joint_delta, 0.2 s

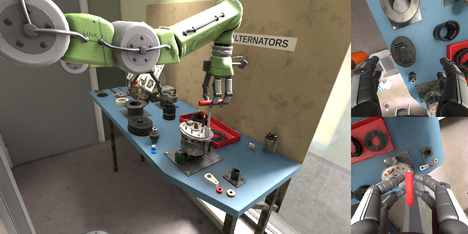R joints -4 -4 71 43 126 141 -122, 537 -165 263, 0 1 -100, -33 -95 -1, 17, tips 18 -17 145, 18 16 146, -18 17 145, -18 -16 146. L joints 4 -8 42 77 121 147 -83, 480 226 194, 0 0 -100, 94 -34 0, 126, tips 18 73 147, 18 -74 147, -18 -74 147, -18 74 147. Torso joints 844. Base. Camera 64 -592 500, 54 73 -43, 82 -58 4

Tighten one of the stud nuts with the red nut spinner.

R492472514523481518547502t500499500i500501500m500500500r500500500 L500499501501500500500500t500500500i500500500m500500501r500500500 B500500500
